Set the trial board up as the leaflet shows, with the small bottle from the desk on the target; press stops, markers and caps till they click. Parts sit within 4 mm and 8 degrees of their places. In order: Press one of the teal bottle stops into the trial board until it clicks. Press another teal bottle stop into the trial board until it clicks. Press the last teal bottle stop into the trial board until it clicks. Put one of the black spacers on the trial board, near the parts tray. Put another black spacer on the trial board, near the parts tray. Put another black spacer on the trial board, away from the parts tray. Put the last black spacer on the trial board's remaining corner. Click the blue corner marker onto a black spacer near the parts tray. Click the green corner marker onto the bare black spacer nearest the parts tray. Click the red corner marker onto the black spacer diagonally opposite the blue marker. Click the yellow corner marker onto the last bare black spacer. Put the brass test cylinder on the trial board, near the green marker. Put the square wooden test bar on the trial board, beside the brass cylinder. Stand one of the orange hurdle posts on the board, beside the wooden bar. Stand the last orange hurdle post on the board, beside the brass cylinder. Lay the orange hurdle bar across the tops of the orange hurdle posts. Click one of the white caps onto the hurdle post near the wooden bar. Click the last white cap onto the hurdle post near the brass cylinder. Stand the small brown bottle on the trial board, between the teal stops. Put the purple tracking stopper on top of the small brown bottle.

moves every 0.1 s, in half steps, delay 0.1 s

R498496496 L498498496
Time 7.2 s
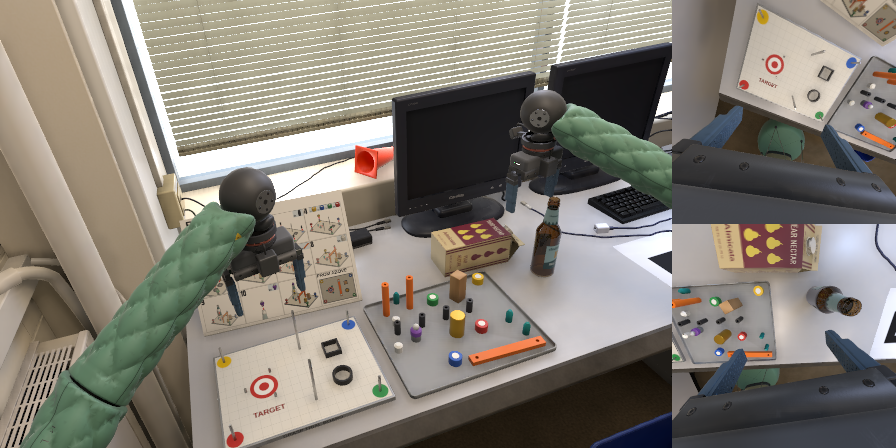C532 R597645485500600500588500547110e691643420 L455640410500600500588500547110e392638314

R499494498 L498494496
R501486497e490494507 L499488498e504496509
R501476497e492482506 L501476497e504486507
R500464496e492470506 L500466496e504472507
R498456496e490464507 L500458496e503466505
R498448496e488454508 L499450498e504456507
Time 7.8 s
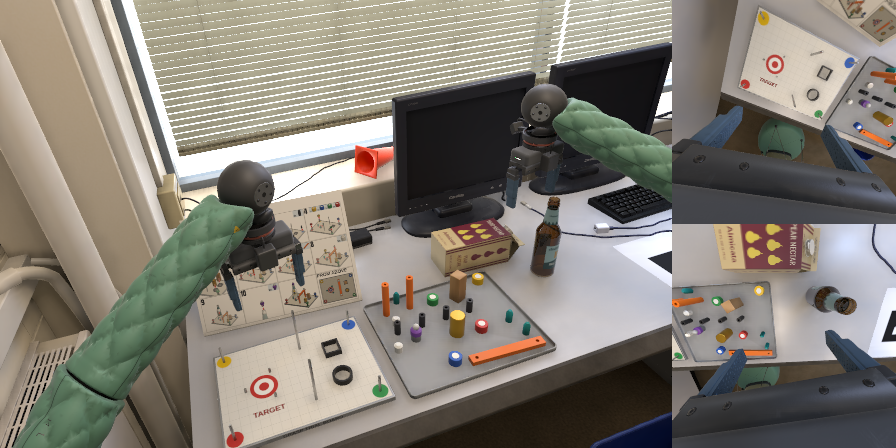C532 R597641485500600500588500547110e691639420 L455636410500600500588500547110e392634314

R498442496e488452508 L499442498e504452509
R499436498e487452509 L498438496e505452511
R499440498e487454509 L500442496e505454511
R499446498e488456508 L501448497e504456509
R500448496e490456507 L501450497e504458509
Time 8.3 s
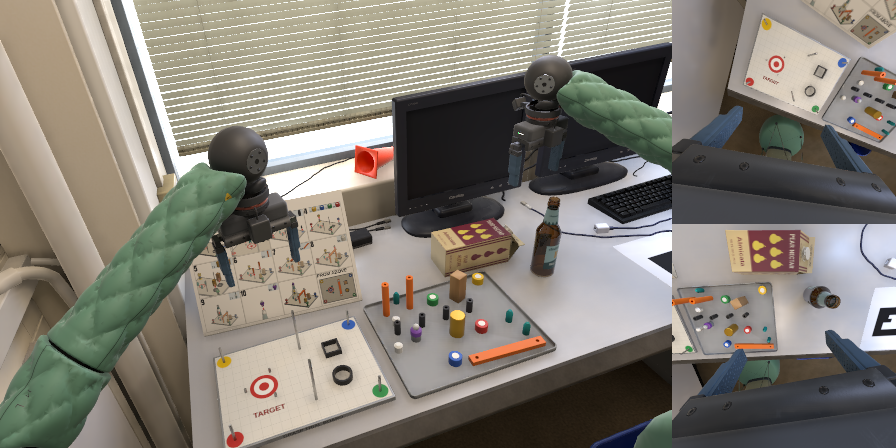C532 R597627486500600500588500547110e691625420 L455621410500600500588500547110e393620314

R500448496e490456507 L498450496e504458509
R500450496e490456507 L498450496e504458507
R498450496e488456508 L498450496e504458509
R498450496e488456508 L501452497e504458509
R499450498e488456508 L501452497e504458509
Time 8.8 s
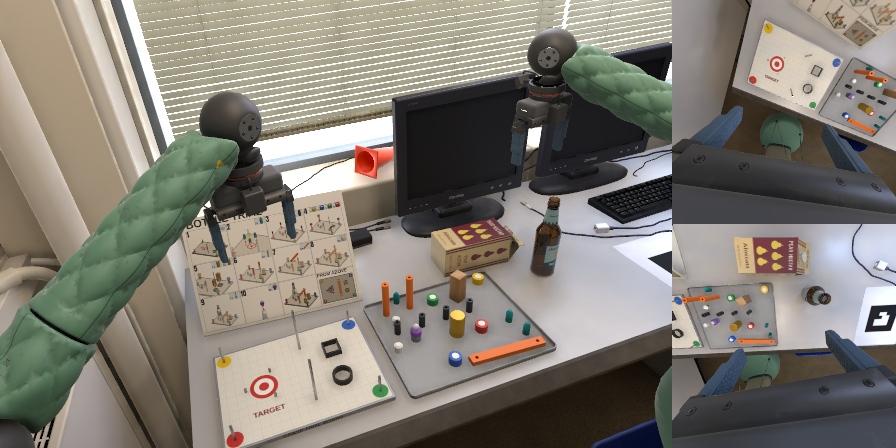C532 R597615485500600500588500547110e691613420 L455609410500600500588500547110e393608314

R501450497e488456508 L500450496e504458509
R500448496e488456508 L498448496e504458509
R498446496e488456508 L498448496e504458509
R498450496e488456508 L498452496e504458509
R498450496e488458508 L500452496e504458509
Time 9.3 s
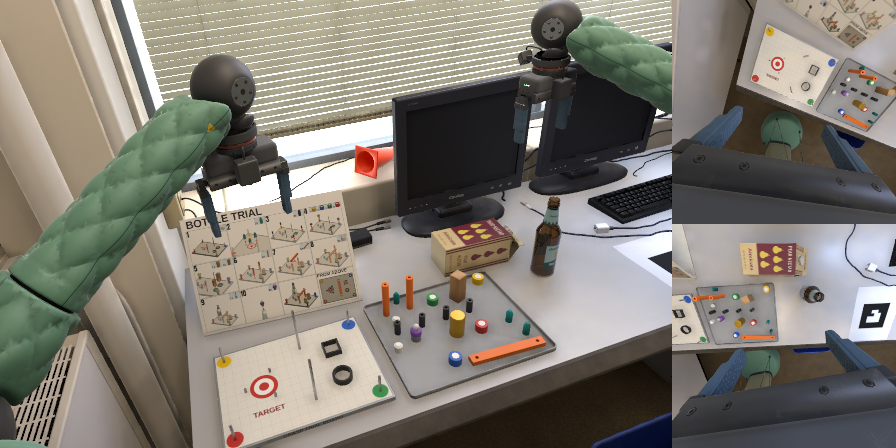C532 R597602485500600500588500547110e691600420 L455596410500600500588500547110e393595314

R498450496e488458508 L501452497e504458509
R499450498e488456508 L501452497e504458509
R501456497e490456507 L498456496e504462507
R500466496e492464506 L498468496e504470507
R498476496e490478507 L498478496e504482507
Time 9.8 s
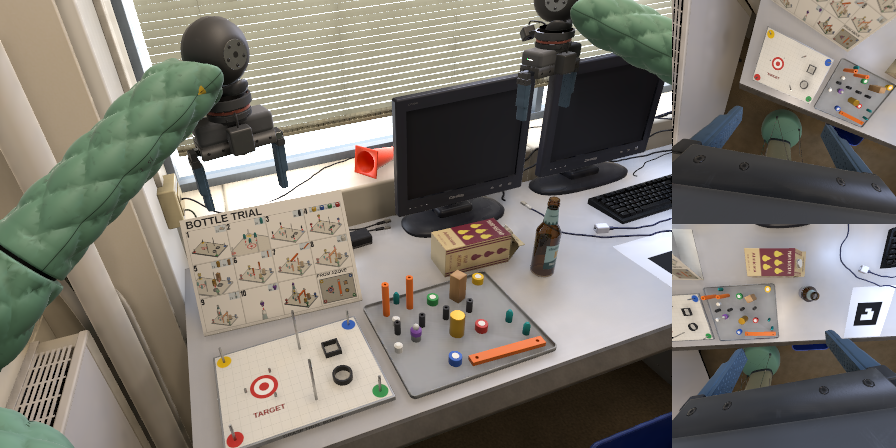C532 R597590486500600500588500547110e691588420 L455585410500600500588500547110e392583314

R498486496 L498488496
hold
hold
hold
hold
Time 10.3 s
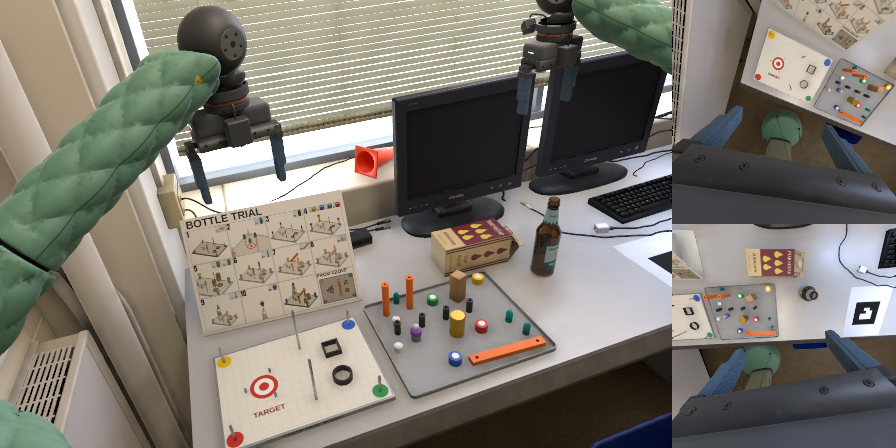C532 R597588486500600500588500547110e691585420 L455582410500600500588500547110e392580314

R499510489e496496502 L497484508e507478510
R498528483e509490491 L494470523e510450511
R498554474500502500500e519486484 L488448544e521414519
R496576466500504500488e522502482 L484434562e531390522
R495590460500506500500e521520485 L480424572e545376527
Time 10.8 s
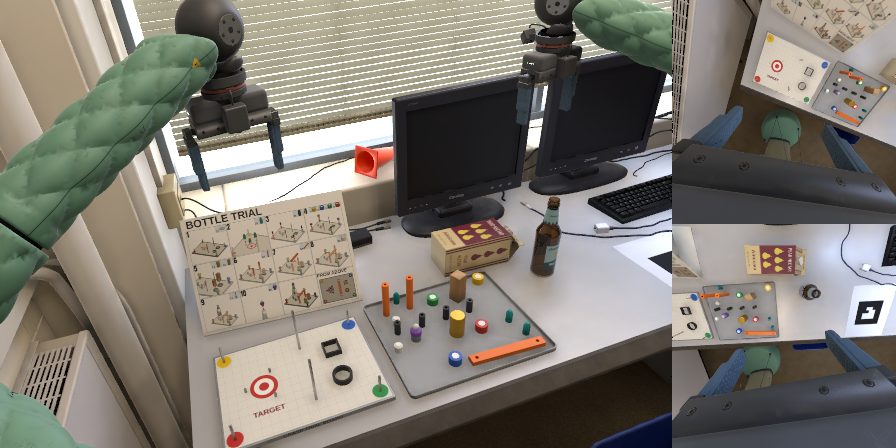C532 R596596482500600500589500546110e697583416 L453575417500600499588500547110e395563315

R495600458500506500465 L479420578e556374532
R495598458501506502500 L479418578e567380536
R494598456500504500468 L478418576e575392543
R494600456500506500500 L477420574e580420556
R493598459500506500481 L479428569e581436560
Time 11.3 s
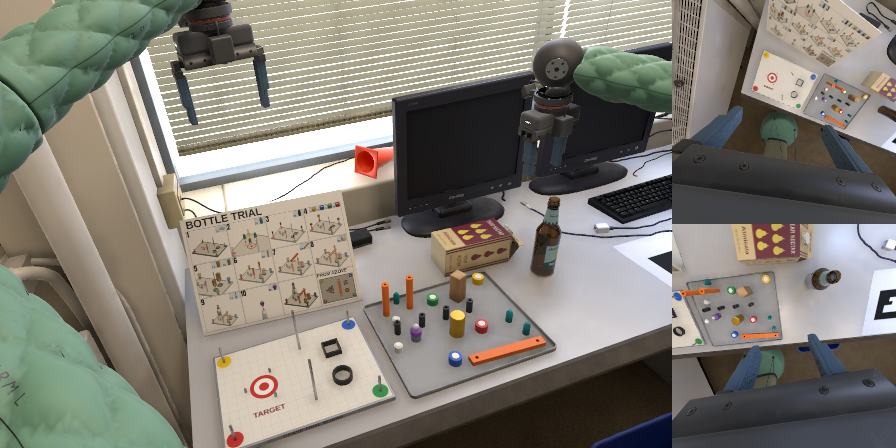C532 R595623472501600500591499542050e704590410 L448556438500600499588500547110e411533322

R495602460500506500500 L482444554e570456550
R494600461501504502497 L490460534
R494602461501504502500 L494478514
R495600462500504500500 L496492502
R496602466500504500500
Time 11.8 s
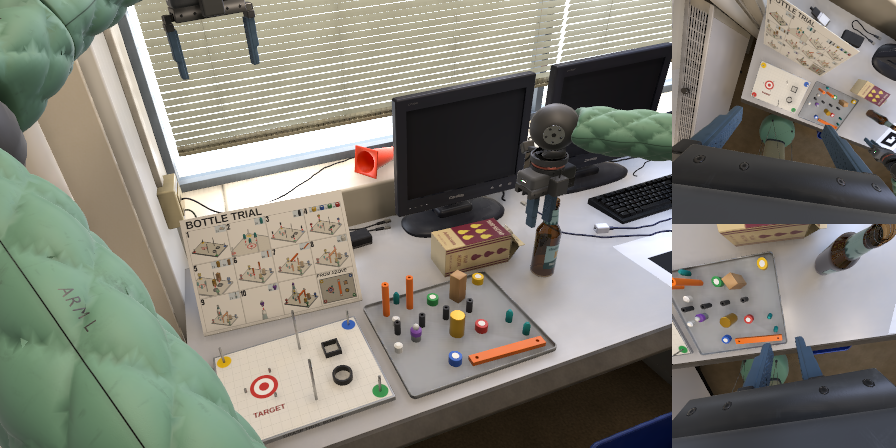C532 R594648463500600500593500538032e708595407 L445545448500600499588500547110e420526328

R496602470500504500500
R497606472e493530504
R497606477500502500500e485526510
R497602481
R497592486501502502500
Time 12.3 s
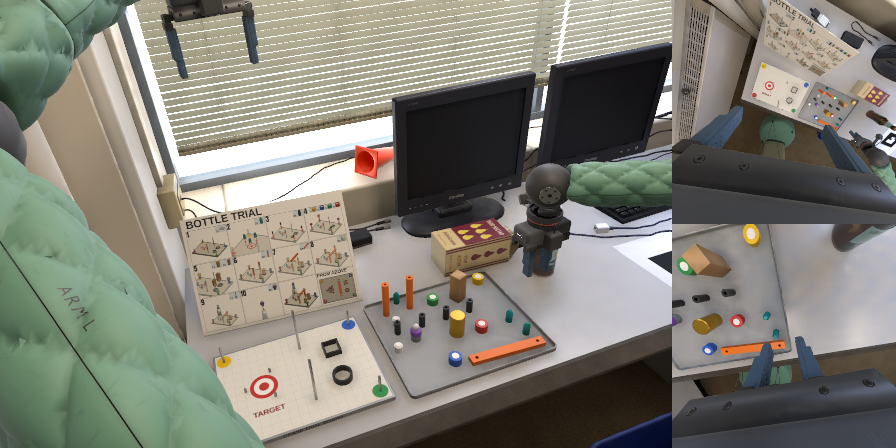C532 R593679456501600500594499535032e708603406 L445545449500600500588500547110e420526328

R499570489
R499544494
R498520496
hold
hold
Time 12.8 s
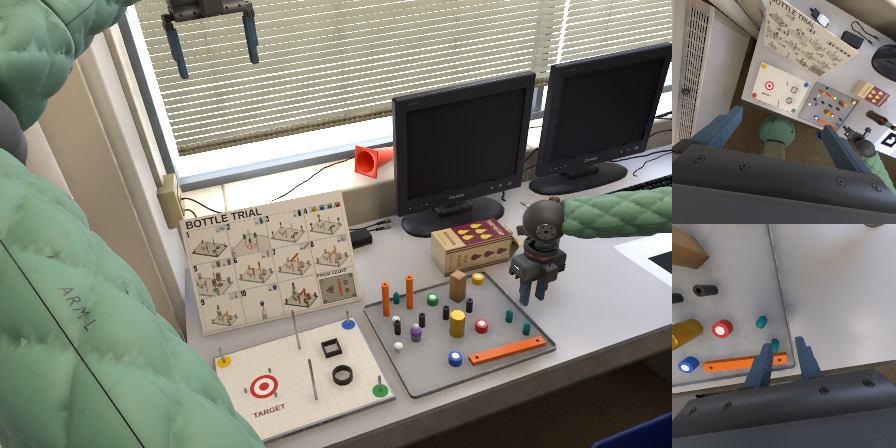C532 R593693455500600500594500534032e707607407 L445545449500600500588500547110e420526328

hold
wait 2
R498492496 L499496494
L498494492
hold
hold
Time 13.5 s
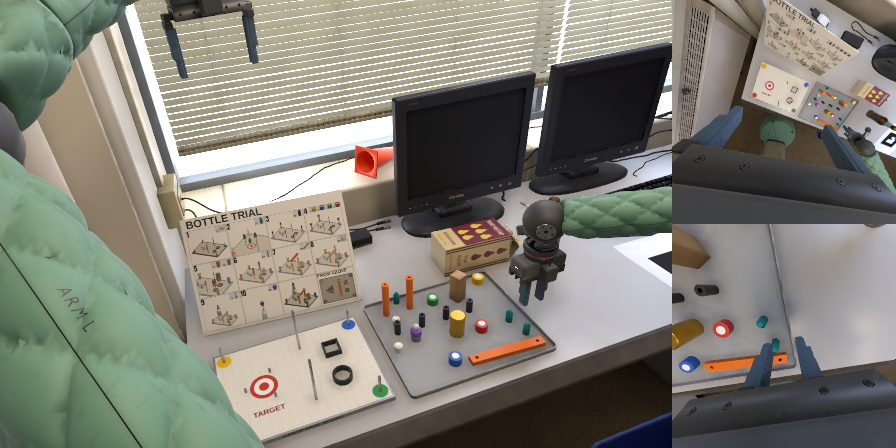C532 R593693454500600500594500534032e707607407 L445545448500600500588500547110e420526328

hold
hold
B503503500
B510510500
B516516500
R493496499 B517517500
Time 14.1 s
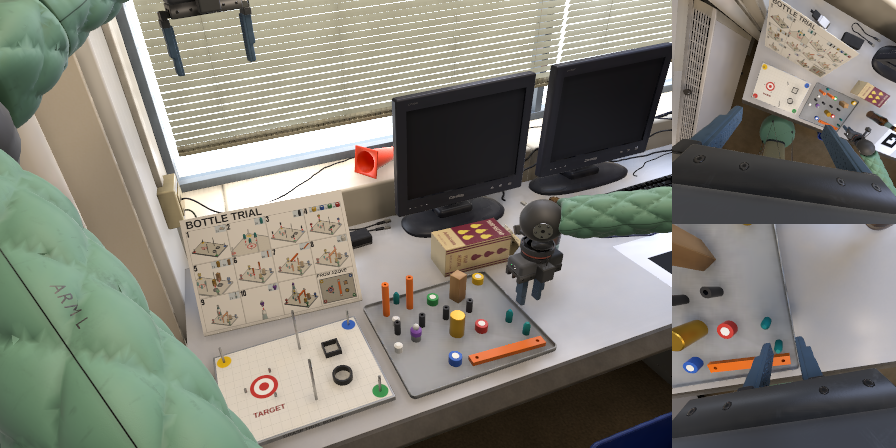C532 R590692455499600500594501534032e704607408 L443544449499600500588501547110e418526329

B514514500
B509509500
hold
hold
hold
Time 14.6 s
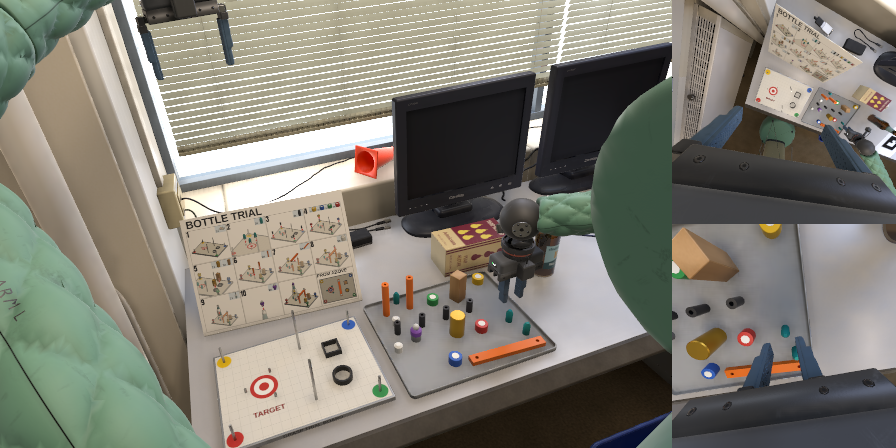C532 R583692458500600500594500534032e697607409 L434545451500600500588500547110e410526331

hold
hold
hold
hold
hold
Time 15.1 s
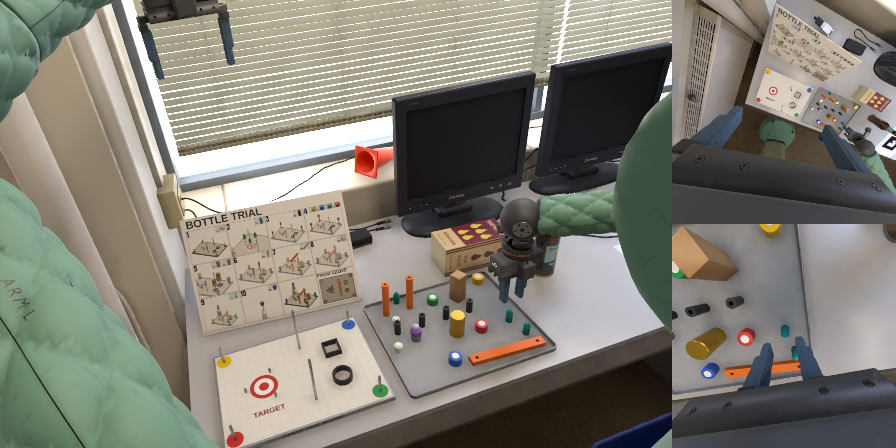C532 R582693458500600500594500534032e696607410 L434545451500600500588500547110e410526331

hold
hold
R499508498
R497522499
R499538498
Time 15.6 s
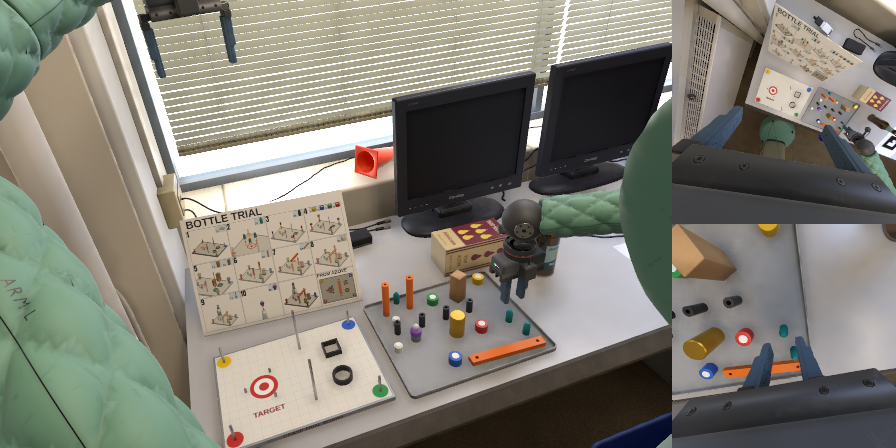C532 R583694457500600500594500534032e697607410 L435545451500600500588500547110e410526331

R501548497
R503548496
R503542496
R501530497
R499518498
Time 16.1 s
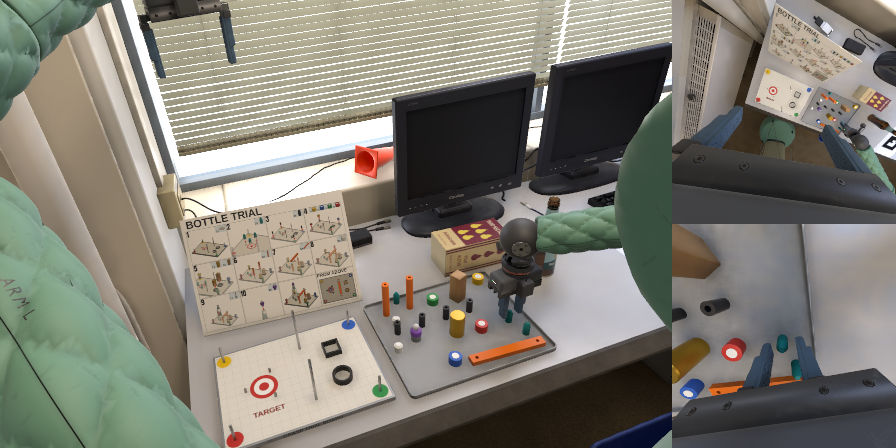C532 R583706457500600500594500534032e695611410 L435545451500600500588500547110e410526331

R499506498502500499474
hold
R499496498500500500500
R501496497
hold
